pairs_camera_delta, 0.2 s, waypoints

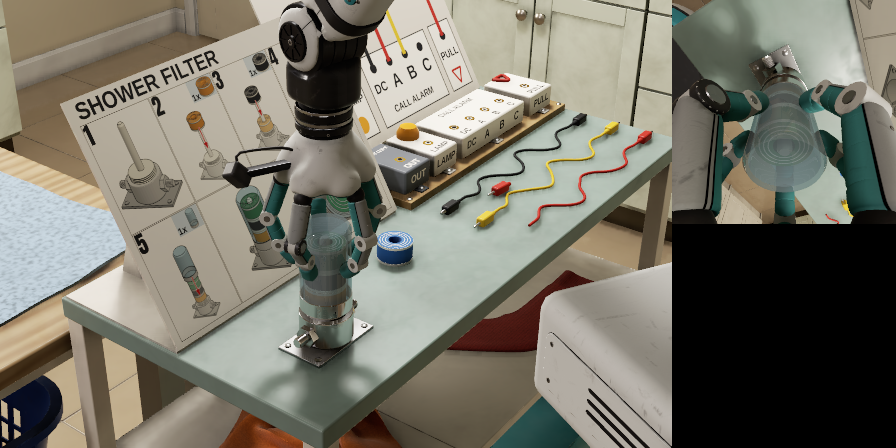R -11 32 1214, 1 87 49, 48 -43 77, 53, tips 0 -34 146, 33 -11 146, 21 28 146, -19 29 147, -32 -11 146. Camera 730, -1 -87 -49

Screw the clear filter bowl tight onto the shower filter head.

position x=+1 y=+1 z=+1 rotation rx=+0.4 ry=+42.6 rz=+23.6 grip=-15 thumb thumb_x=+0 thumb_y=+5 thumb_z=-2 index index_x=-8 index_y=+5 index_z=-3 middle middle_x=-8 middle_y=-5 middle_z=-3 ring ring_x=+5 ring_y=-7 ring_z=-3 little little_x=+8 little_y=+2 little_z=-3
